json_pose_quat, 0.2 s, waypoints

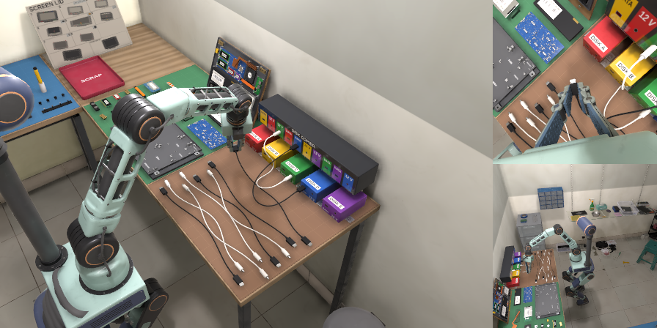R 588 153 111, 16 30 -94, 89 -46 0, 16. Base. Camera -32 -771 1082, 42 59 -69, 80 -59 -1
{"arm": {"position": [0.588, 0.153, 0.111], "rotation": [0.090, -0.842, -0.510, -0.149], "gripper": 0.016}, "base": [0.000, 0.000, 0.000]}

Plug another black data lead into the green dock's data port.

{"arm": {"position": [0.594, 0.141, 0.133], "rotation": [0.078, -0.880, -0.442, -0.155], "gripper": 0.000}}
